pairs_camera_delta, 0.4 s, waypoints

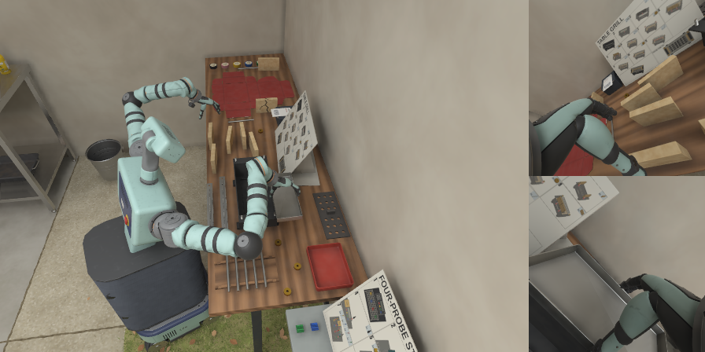R 81 75 1335, 6 70 71, 99 -14 5, 81, tips 13 -14 101, 18 94 102, 3 93 104. L -275 -308 1661, 0 70 72, -88 34 -33, 81, tips 13 10 103, 18 -89 104, 3 -90 105. Base. Camera 2026, 0 -70 -72

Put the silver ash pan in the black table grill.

R: position x=-86 y=-36 z=+16 rotation rx=-0.5 ry=+0.5 rz=-0.5 grip=-1 thumb thumb_x=+0 thumb_y=+15 thumb_z=+4 index index_x=-1 index_y=-15 index_z=+5 middle middle_x=+0 middle_y=-8 middle_z=+1 | L: position x=+0 y=+0 z=+0 | base forward=+0 left=+0 turn_left=+0.0
